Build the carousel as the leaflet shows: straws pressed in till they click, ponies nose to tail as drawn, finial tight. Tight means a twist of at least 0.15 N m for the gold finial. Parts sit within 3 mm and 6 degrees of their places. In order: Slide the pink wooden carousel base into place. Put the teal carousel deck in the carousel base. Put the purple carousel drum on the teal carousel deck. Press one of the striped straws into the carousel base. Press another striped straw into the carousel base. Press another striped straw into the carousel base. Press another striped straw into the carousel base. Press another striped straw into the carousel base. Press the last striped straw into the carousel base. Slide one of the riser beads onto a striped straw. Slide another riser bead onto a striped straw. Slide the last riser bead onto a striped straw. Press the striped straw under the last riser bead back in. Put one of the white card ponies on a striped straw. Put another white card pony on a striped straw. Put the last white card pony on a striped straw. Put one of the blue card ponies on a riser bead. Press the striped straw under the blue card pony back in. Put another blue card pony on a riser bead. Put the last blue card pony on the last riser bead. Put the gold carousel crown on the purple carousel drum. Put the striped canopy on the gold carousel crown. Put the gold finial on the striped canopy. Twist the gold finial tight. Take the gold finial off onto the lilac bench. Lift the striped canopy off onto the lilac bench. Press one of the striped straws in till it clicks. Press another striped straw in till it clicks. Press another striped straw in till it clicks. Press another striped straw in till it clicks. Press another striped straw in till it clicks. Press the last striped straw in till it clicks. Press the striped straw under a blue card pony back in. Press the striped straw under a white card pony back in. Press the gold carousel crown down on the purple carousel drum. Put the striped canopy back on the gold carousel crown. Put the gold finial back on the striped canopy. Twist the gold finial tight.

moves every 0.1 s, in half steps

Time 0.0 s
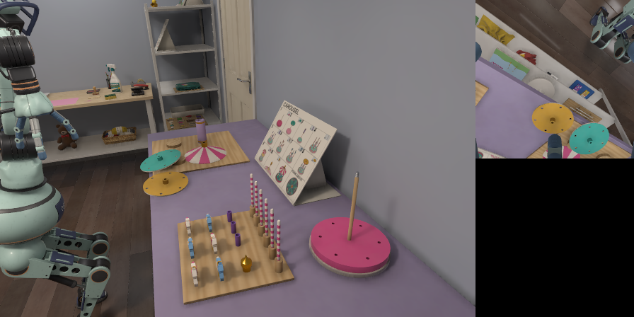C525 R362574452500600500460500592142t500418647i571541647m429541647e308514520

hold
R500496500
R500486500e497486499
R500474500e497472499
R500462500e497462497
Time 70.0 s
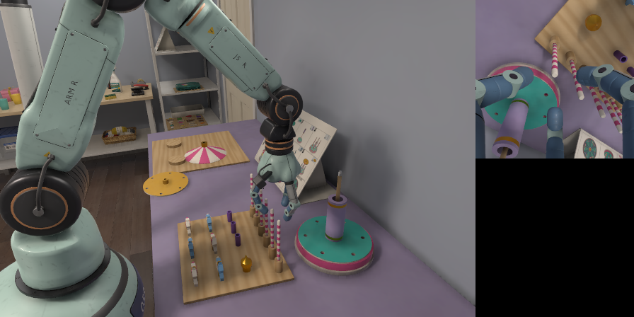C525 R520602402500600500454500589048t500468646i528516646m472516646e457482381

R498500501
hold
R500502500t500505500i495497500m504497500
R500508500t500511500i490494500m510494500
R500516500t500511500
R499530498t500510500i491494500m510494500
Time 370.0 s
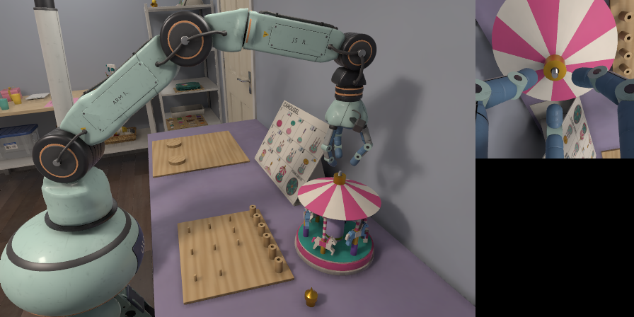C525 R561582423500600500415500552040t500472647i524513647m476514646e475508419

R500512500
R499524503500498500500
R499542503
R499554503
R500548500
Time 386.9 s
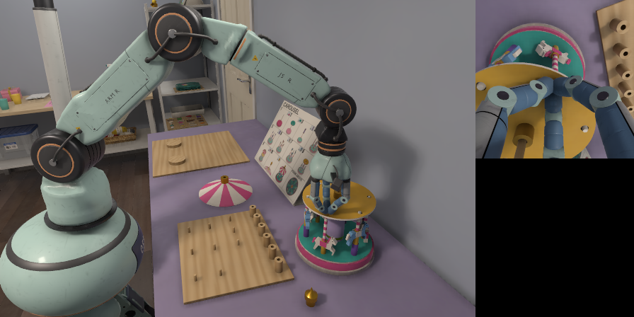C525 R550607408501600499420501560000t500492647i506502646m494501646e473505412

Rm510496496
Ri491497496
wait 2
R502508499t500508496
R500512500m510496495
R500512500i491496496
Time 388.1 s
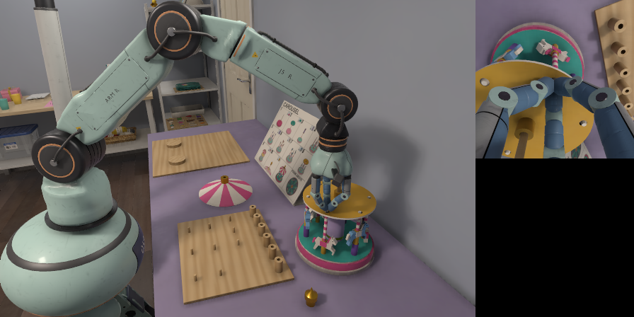C525 R550604408500600500420500560000t500492647i506503647m494502647e472504413

R500482500t500511495m514493492
R500484500t500512494i486493492m515492491
R506486498t500512493i485492491m516492490
R514486497t500510495i488493493m513493492
R536496492t500505497i495497497m506497496
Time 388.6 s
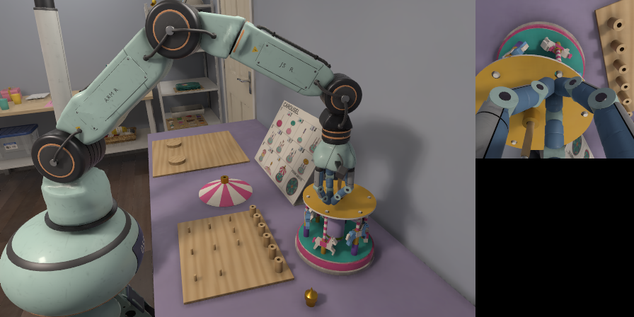C525 R552600407500600500420500560000t500493647i506503647m494503648e472503412

R557506487t500504497
R569518489500502500500i495497497
R569520494i495497497
R553514498t500505498m506497497
R532506500
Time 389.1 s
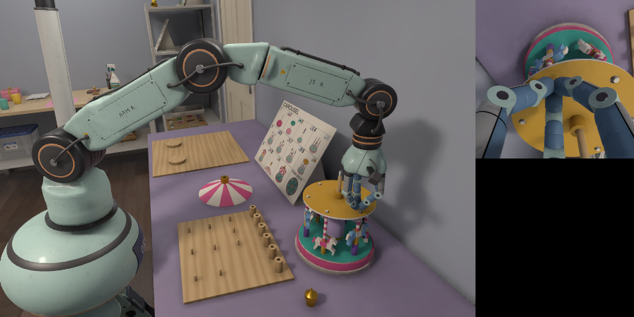C525 R568603405500600500420500560000t500491647i506503647m493503647e483520411

R515502500
hold
hold
Ri496497497
hold
R501506502
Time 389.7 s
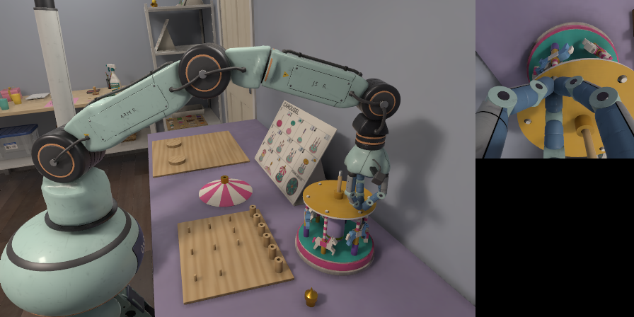C525 R570603406500600500420500560000t500492647i506503647m493503647e485523411

R501512502
R501514502
R501514502
R500516500
R500516500
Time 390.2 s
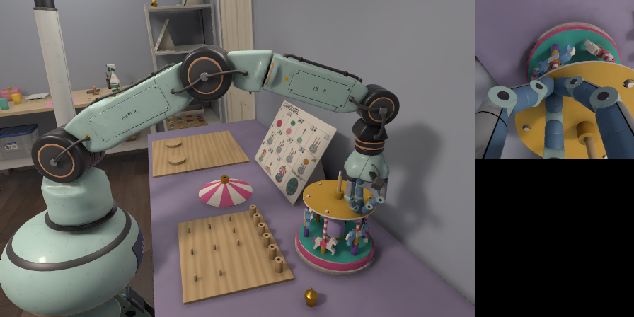C525 R570607406500600500420500560000t500492647i506503646m493503647e485524411

R500516500
R500520500t500507496i493496496m509495495
R502522499i493496497
R503522501
R503524501i492496497m509495495
hold
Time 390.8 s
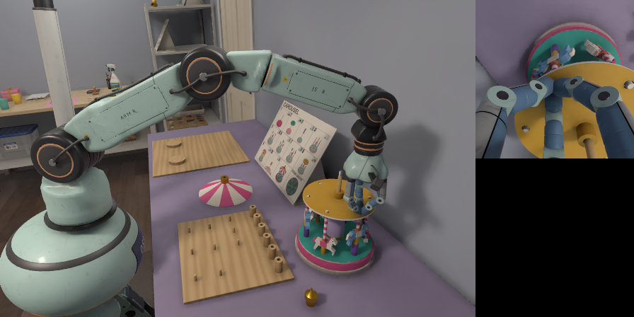C525 R569607406501600499420501560000t500492647i505502645m494502647e485524411

R502526499t500508496
Rm510496495
hold
hold
R503510501
R502514499t500508497
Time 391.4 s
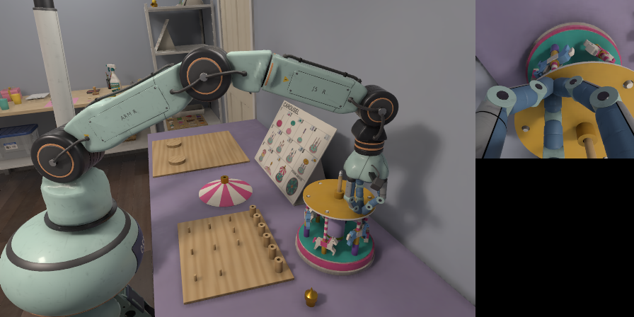C525 R570607406501600499420501560000t500492647i506502645m494502647e485524411

R500512500
R500506500
R500500500
R500492500
R500484500
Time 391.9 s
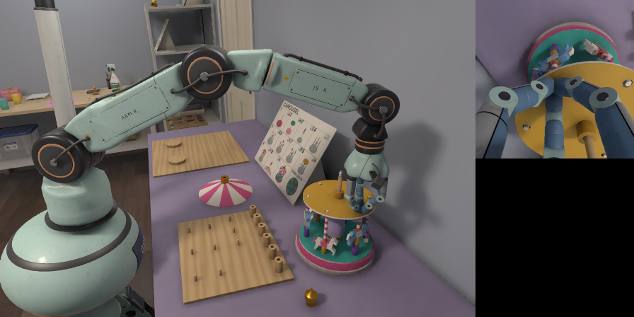C525 R570606406500600500420500560000t500492647i506503647m494503648e485524411

R500480500t500508496i491495495m511495494
R500482500t500509495i490494494m512494493
R500484500t500510495i488494494m513493493
R504486505t500511495i487493493m514493492
R508488514501502497500t500511494i487492492m515492491
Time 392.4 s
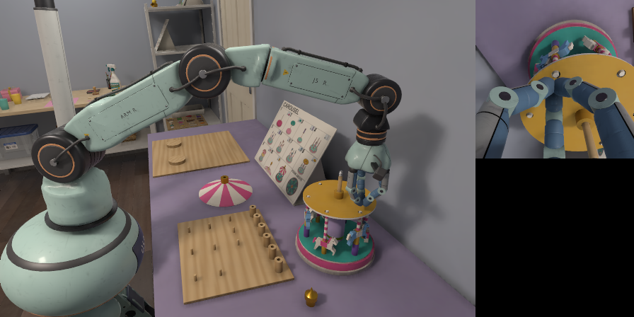C525 R570601407501600500420501560000t500493647i505503647m494503648e485523411

R519498531t500512494i486492491m516492490
R532506547500500496500t500506497i493496496m509496495
R542514556500498494500t500505497i495497497m506497496
R544514555501500493500t500504497
R534512540500500496500i495497497
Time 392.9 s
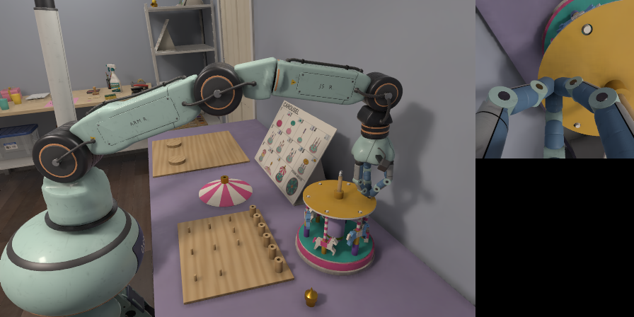C525 R580603419505600500421504561000t500492647i506503647m493503648e489533416

R521508524500500496500
R509504511
Ri496497497
hold
hold
R499504498m506497497
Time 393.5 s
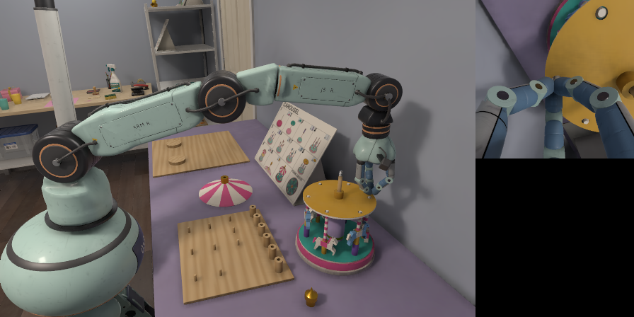C525 R581604421507600500421505561000t500492647i506503646m493503647e491538418

R497510499
R497514499
R498514501
R500514500
R500514500
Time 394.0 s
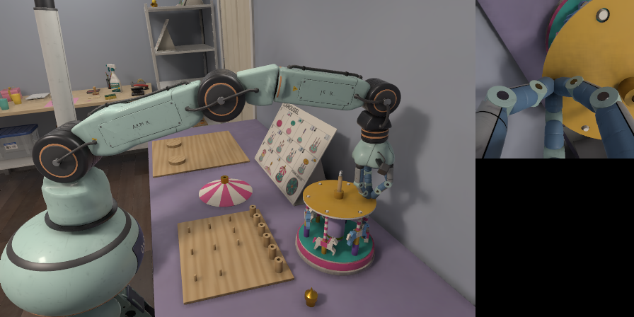C525 R581607421507600500421505561000t500492647i506503646m494503647e490537418

R500514500
R500518500t500507497i493496496m508496495
R500520500i493497497m509496495
R500522500
R502524499m509497496
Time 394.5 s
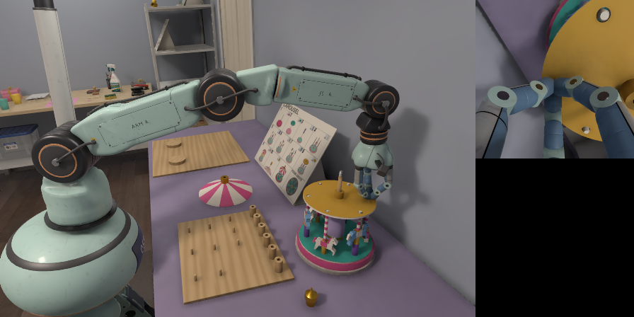C525 R581607421507600500421506561000t500492647i506502646m494501646e490537418

R500526500t500507497i492496497
Rm508497496
Rm510496496
R502528499
hold
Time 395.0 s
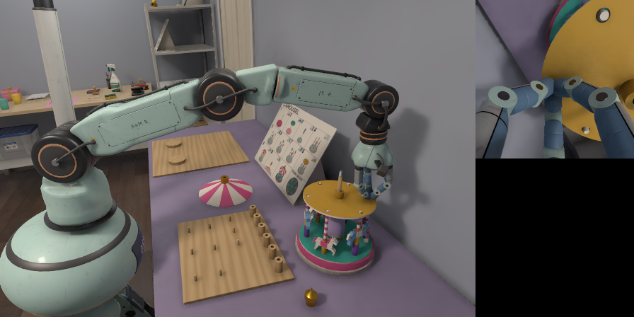C525 R581607421508600500421506561000t500493647i505502646m494501647e490537418

hold
R502512499
R502518499
R502516499
R500510500
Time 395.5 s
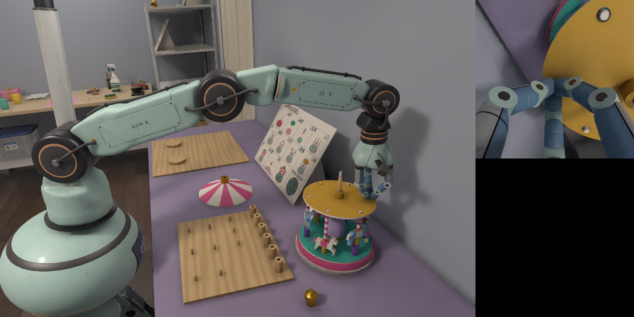C525 R581607421507600500421506561000t500492647i505502646m494502647e490537418

R500502500
R500494500
R500488500
R500482500m510495494
R500482500t500509496i490495494m511495493
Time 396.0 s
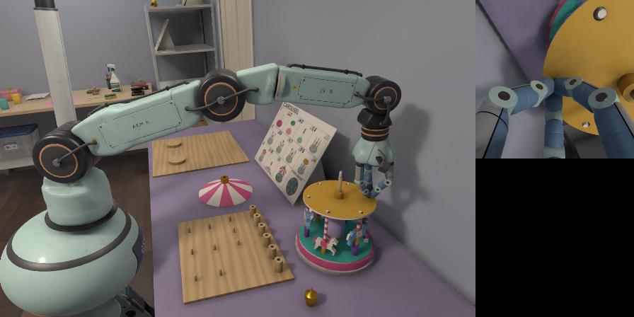C525 R581605421507600500421505561000t500492647i506503647m494502648e490537418

R500484500t500510495i489494493m512494492
R497484503i488493493m513493492
R495482513t500511494i487493492m515493491
R486486536t500512494i486492491m516492490
R478494558499498503500t500506497i493496496m508496495
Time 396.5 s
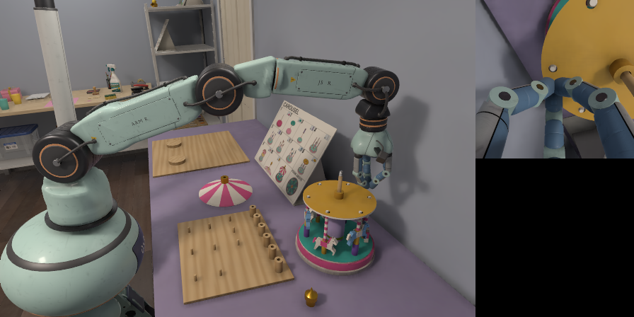C525 R580600425507600500421505561000t500493647i505503647m494503648e489533419

R474508569499498507500t500504498i495497497m506497496
R474520564499498509500
R482522546501498508500
R487518527500500506500
Ri495497497
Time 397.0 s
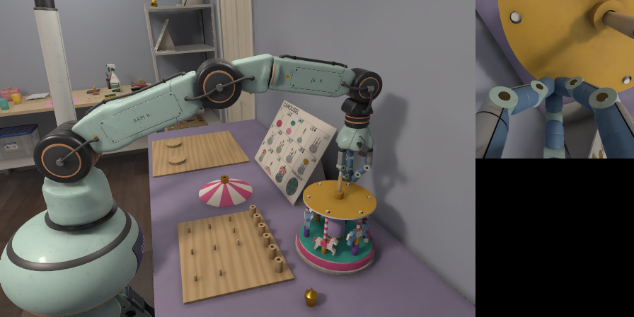C525 R574604439500600500420500560000t500492647i506503647m493503648e488533427

R499504503
hold
R500500500
R500500500
R498506501500498500500
R498512501
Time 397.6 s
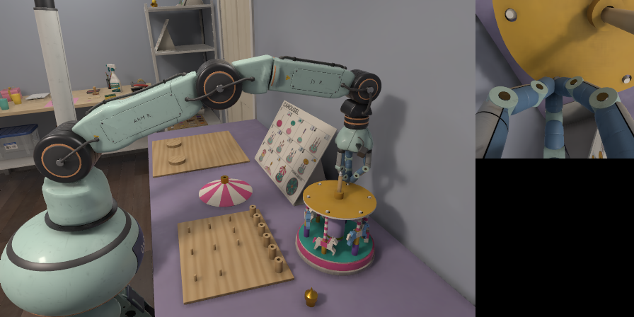C525 R574604439500600500420500560000t500492647i506503647m493503648e488533427

R498514501
R497514499
R500514500t500504497
R500516500t500506496i492495495m509496495
R500518500
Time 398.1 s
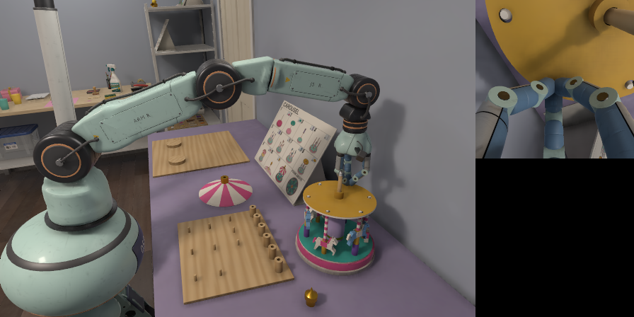C525 R573607440500600500419500559000t500493646i505503646m494502646e488533427

R502520499t500506497
R502522499i492496497
R502524499t500507497i491496496m509496496
R502526499t500507498
hold
hold
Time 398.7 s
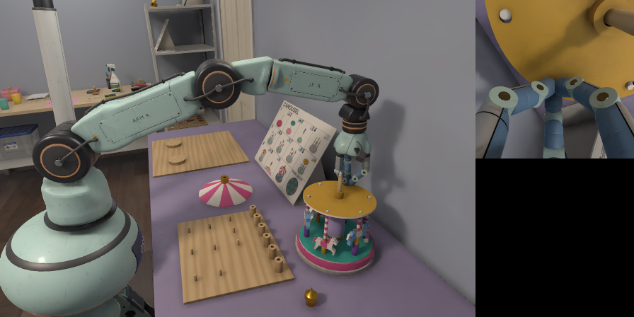C525 R573607439501600500419501559000t500494647i505503646m494502647e488533427

hold
hold
R502510499
R500516500
R500514500
R500508500
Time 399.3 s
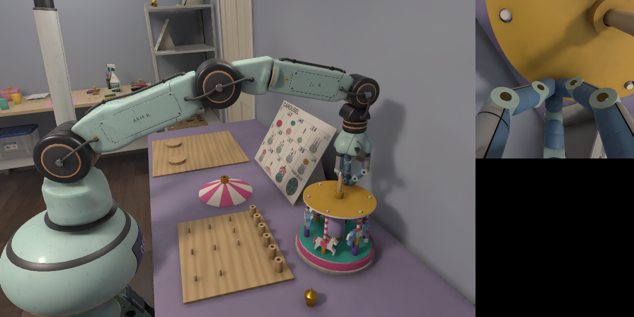C525 R573607439501600500419501559000t500494647i505503646m494502647e488533427

R502500499
R500494500m510496495
R500486500
R500480500t500507496i491494495
R500482500t500508495i490493494m512494493
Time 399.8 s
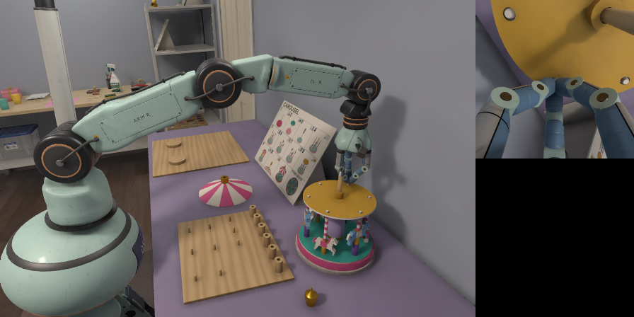C525 R573605439500600500419500559000t500493647i506504647m494503648e488532427

R498486501t500509495i488493493m513493492
R494486500t500510494i487492492m514493491
R486488502t500511494i486492491m515492490
R463494504501498497500t500512494i486491491m516492490
R440504507501496497500t500510495i488493493m513493492
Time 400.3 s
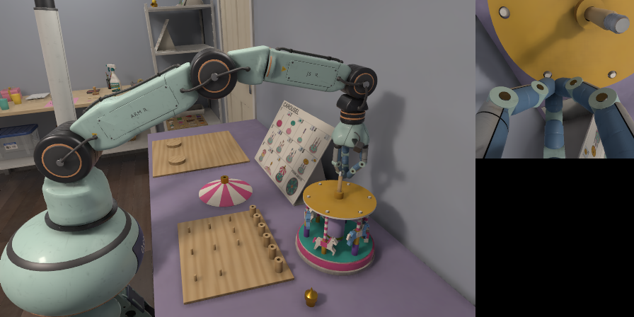C525 R570601440501600500419501559000t500493647i505503647m494502647e484524427

R428510510500496500500t500504498i495496497m507498497
R430516509499496503500m506498497
R450512505
R468508502
R486504502t500504497i495496496
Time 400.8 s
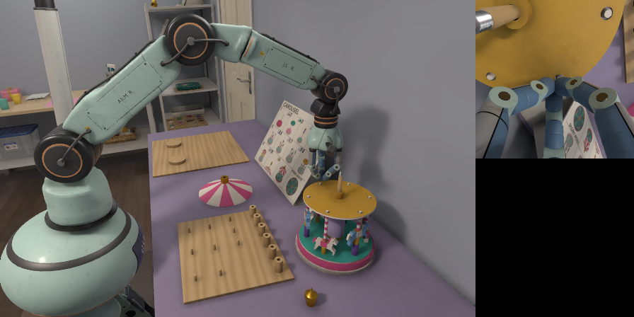C525 R555604442501600500418501557000t500492647i506503647m493503648e475509428

hold
Ri495496497
R500500500i495497497
hold
R500506500
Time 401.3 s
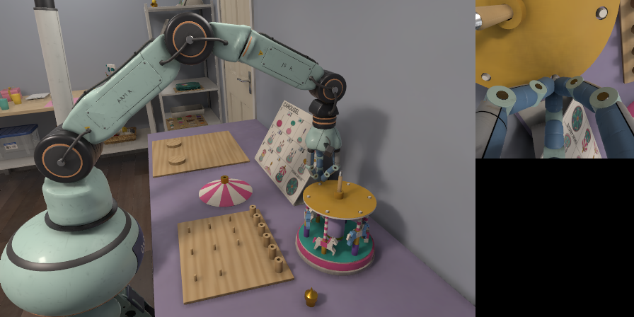C525 R554604442500600500418500557000t500492647i506503647m494503648e475508428

R502512499501500502500
R501516497
R499516498
R500514500i496497497
R500514500t500504498
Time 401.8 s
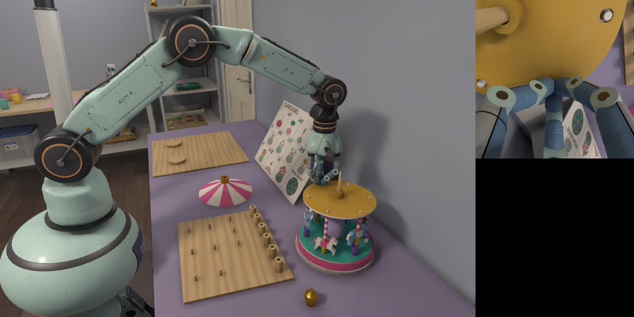C525 R554607442500600500418500557000t500492647i506503646m494503647e476510428

R500518500m506498497
R500518500t500507497i493496497m509496495
R501520502
R503522501i492496497
Rt500507497
hold
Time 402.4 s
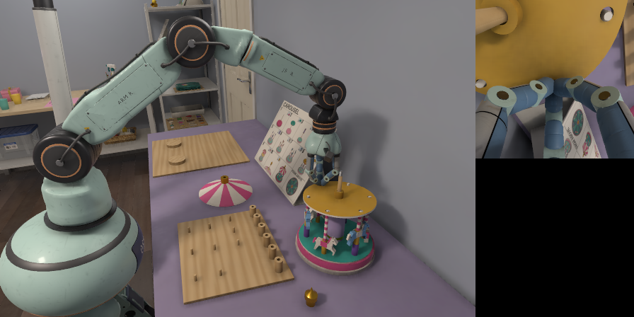C525 R554607442500600500418500557000t500492647i506503645m494502647e476510428

R502524499
Rt500508497i491496497m509496496
hold
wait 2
Rm510496495
hold
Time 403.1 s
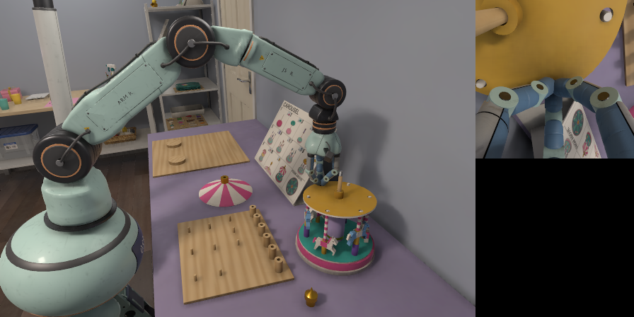C525 R554607441500600500418500557000t500493647i505503645m494502647e476510428

hold
hold
R503510501
R503514501
R501512502
R501506502
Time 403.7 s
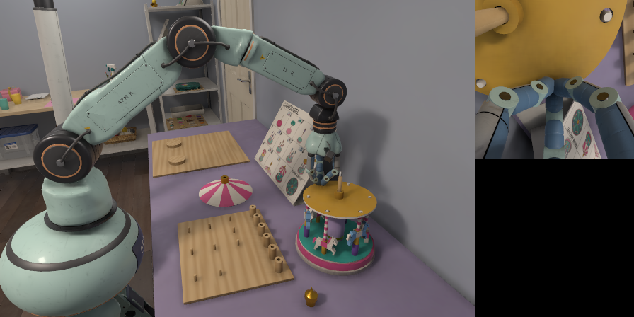C525 R554607441500600500418500557000t500492648i505503646m494503647e476510428

R501498502
R500492500
R500484500
R500480500t500509496i490494495m512494494
R500482500t500510495i489494494m513494493
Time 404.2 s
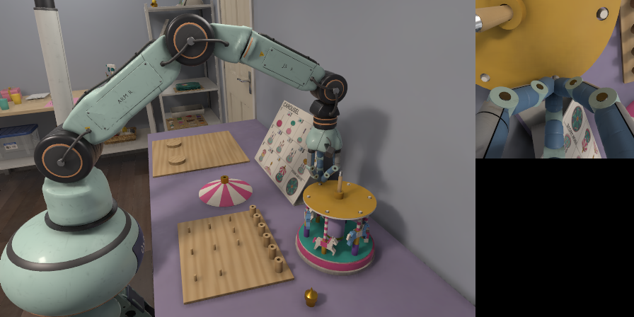C525 R554604442500600500418500557000t500492648i505503647m494503648e475509427

R500486500t500511494i488493493m514493492
R496486495m514493491
R491486489t500512493i486492491m515492490
R475494471499500498500t500513493i485491490m517491489
R462504455t500507497i493496496m509496495
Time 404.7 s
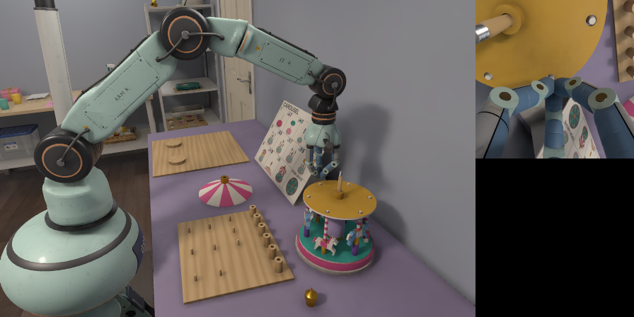C525 R553600440500600500418500557000t500493647i505503647m494502648e472505426

R458510444t500505497i495497497m506497496
R460516443t500504497i496497497
R469514456501500502500
R481510473m506497496
hold
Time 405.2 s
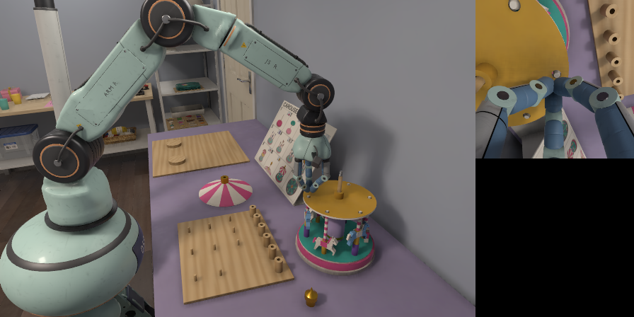C525 R543603426500600501418500557000t500491647i506503646m493502647e467498421

R498502496
hold
hold
hold
R500506500
R500512500
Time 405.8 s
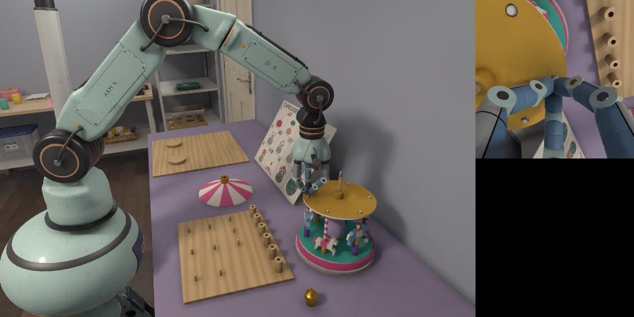C525 R542604426500600500418500557000t500491647i506503646m493502647e467498420

R500514500
R500514500
R500514500
R500514500i496498498m505497497
R500516500t500507497i493496496m509496495
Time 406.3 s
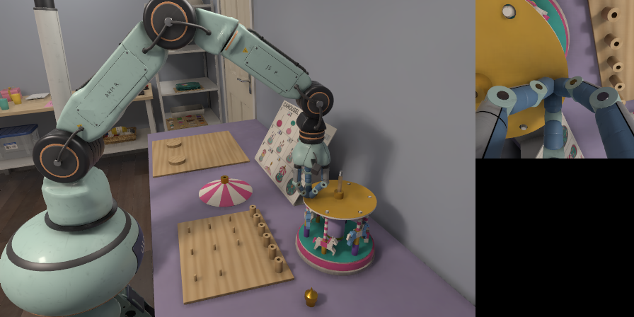C525 R543607426500600500418500557000t500492647i505502646m494501646e468500420

R500518500i493496496
R500520500i493496497m509496496
R500520500i492496497m510496496
R500522500t500507497
Rm509496496
hold
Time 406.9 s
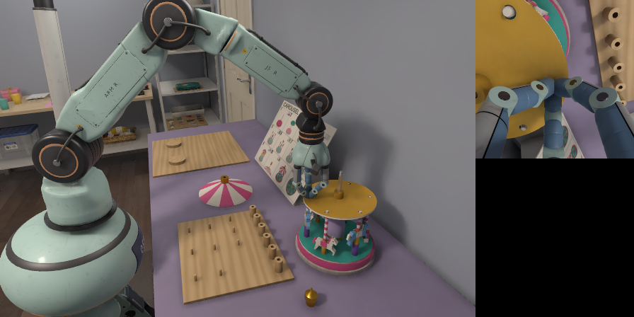C525 R543607426501600500418500557000t500493647i505503646m494501647e468500420

hold
hold
hold
R502508499
R500512500
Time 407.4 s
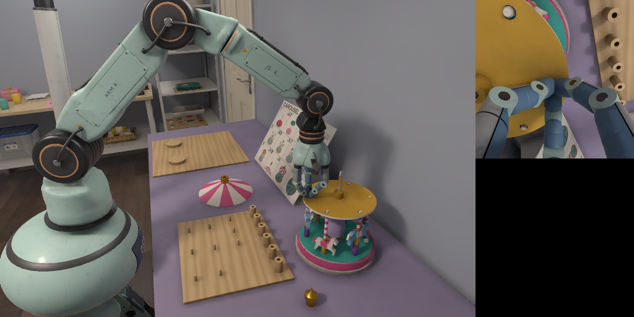C525 R543607426500600500417500557000t500493647i505503646m494501647e468500420

R500510500
R498504501i491495496m510496495
R500498500i491495495
R500490500
R500484500i491495495
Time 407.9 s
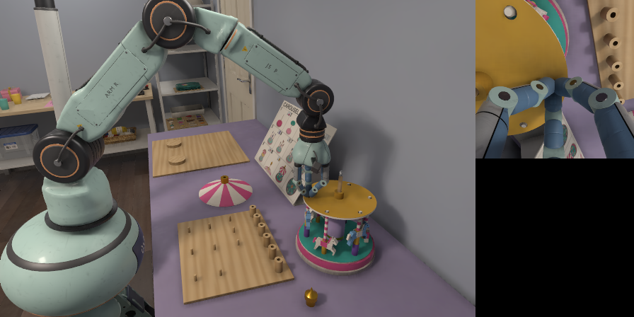C525 R542606426500600500418500557000t500492647i505503647m494502648e468499420

R500480500t500508496i490494495m511495494
R500482500t500509496i489494494m512494493
R500484500t500510495i488493493m513494492
R504486505t500511494i487492492m515493491
R510488513t500512494i486492491m516493490
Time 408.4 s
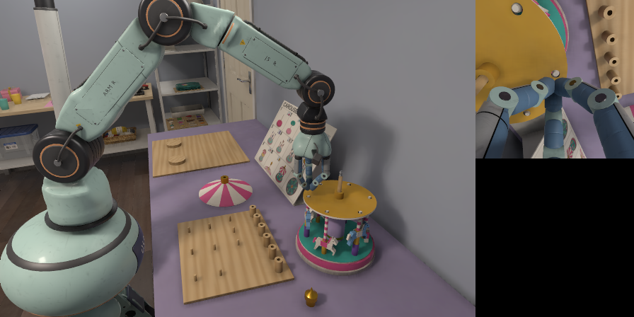C525 R543601427500600500418500557000t500493647i505503647m494502648e466498420

R522496532t500513493i485491490m517492489
R534504551499500498500t500507497i493495496m509496495
R541510559t500504498i495496497m507498496
R542514556500502500500
R532514537i495496496m507498496
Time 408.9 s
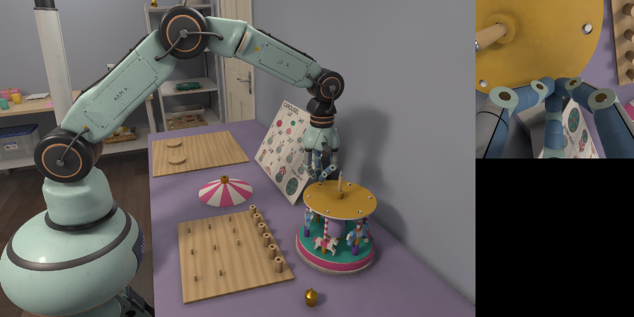C525 R552602440500600500418500557000t500492648i505504648m493503648e473505426

R519512520t500505497
R507506508500500500500
Ri495496497
hold
Rt500504498
R500502500
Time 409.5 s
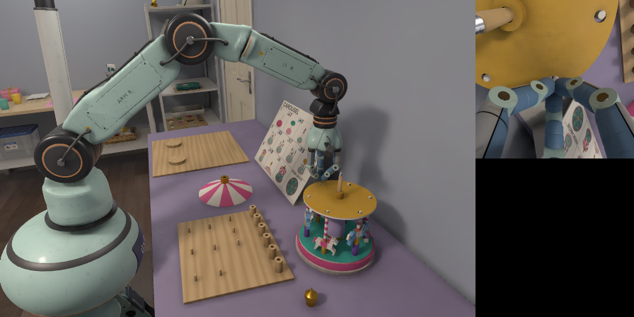C525 R554603441500600500418500557000t500492647i506504647m493503648e475508427

R501506502i495496497
R501512502
R501514502
R500514500i496496497
R498514501
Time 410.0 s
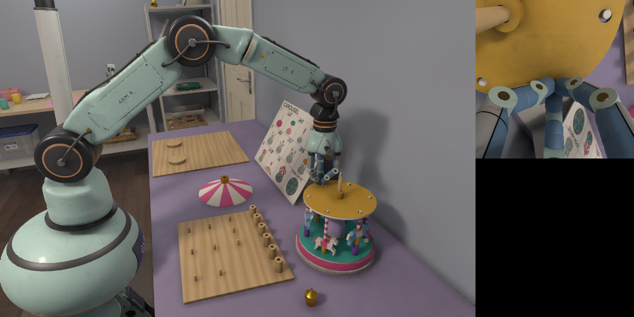C525 R554606442500600500418500557000t500492647i506504647m493503648e476510428

R498514501
R500516500t500506497i492495496m510496495
R500518500t500507497
R500520500
hold
R500522500m509495495
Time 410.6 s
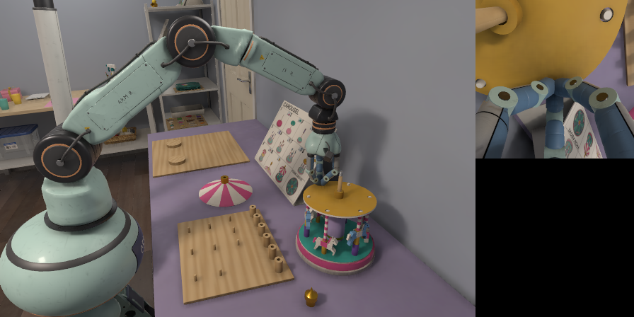C525 R554607442501600500418501557000t500493647i505503646m495503647e476510428

Rt500506497
hold
R502524499
hold
hold
R500522500
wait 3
R500520500
R500514500
R500510500
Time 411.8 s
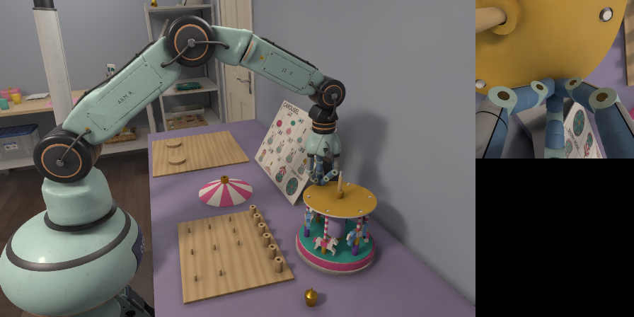C525 R554607442501600500418501557000t500493646i505503646m494503647e476510428

R500506500
R500500500t500507497i491495495m510495495
R500494500
R500484500
R500476500
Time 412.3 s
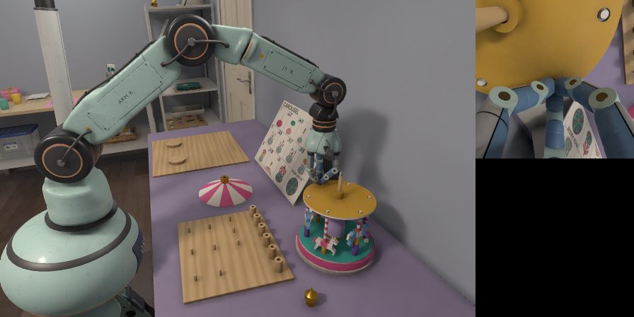C525 R554605442500600500418500557000t500493647i506503647m494503648e475509428

R500476500t500509496i489494494m512493493
R500480500i488493493m513493492
Rt500510495i487493492m514492491
Rt500511494i486492491m515492490
R500500500t500512494i485491491m516491490
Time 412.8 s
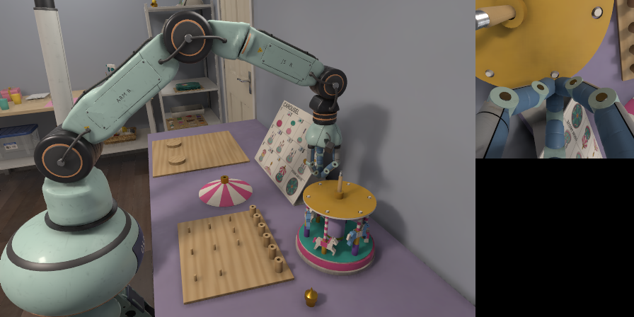C525 R554601442500600500418500557000t500493647i506503647m494503648e474508428

Rt500513493i484491490m517490489
R502498499t500509495i488493492m513492492
R506488498t500502497i495498495m505496495
R512472493501500497500t500489499i508505498m492504498
R528450478500500496500t500482500i516510500m483509499
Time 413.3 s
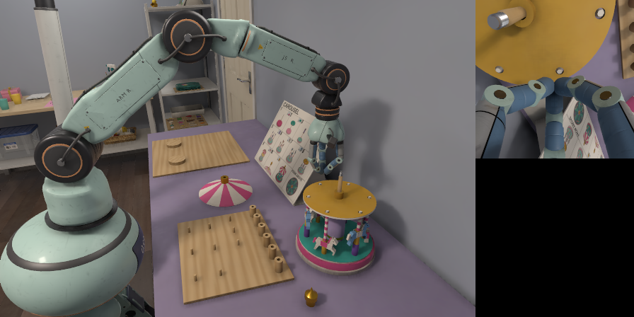C525 R555598441501600500418501557000t500491646i507504646m493503647e474507427

R538432461500502496500t500483500i516510501m483510500
R532432440500502500500t500488501
R516440429501502502500t500495500
R507462437500502504500m498501500
R502484458
